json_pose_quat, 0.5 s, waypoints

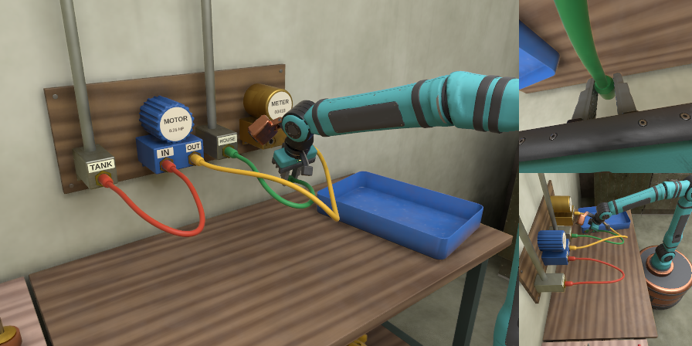R 717 -6 926, 42 -21 -88, 21 97 -13, 23. Camera -101 778 1392, 72 -59 -37, -64 -77 -1
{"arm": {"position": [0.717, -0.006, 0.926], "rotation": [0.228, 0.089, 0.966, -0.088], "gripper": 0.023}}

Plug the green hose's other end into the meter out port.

{"arm": {"position": [0.744, -0.020, 0.996], "rotation": [0.326, 0.002, 0.941, -0.087], "gripper": 0.000}}
